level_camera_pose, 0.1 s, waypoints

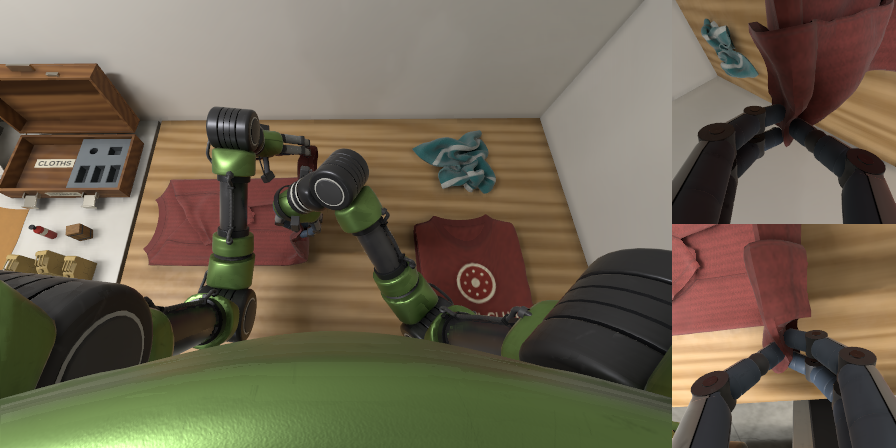R -79 629 244, -7 100 0, 100 7 -5, 0, tips 0 -7 144, 12 8 145, -12 8 147. L -81 630 452, 68 66 34, -74 63 25, 2, tips 0 12 144, 12 -7 147, -12 -6 147. Base. Head 0 68. Camera 827, 0 93 37, 100 0 0
R480657311493600500600507495000t500500500i500500500m500500500 L480657363568566534426563525002t500500500i500500500m500500500 B500500500 E500500

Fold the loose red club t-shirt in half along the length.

R480657311494600500600506495000t500526484i500481490m500477488 L480657363567566533426563525000t500473485i500524487m500523487
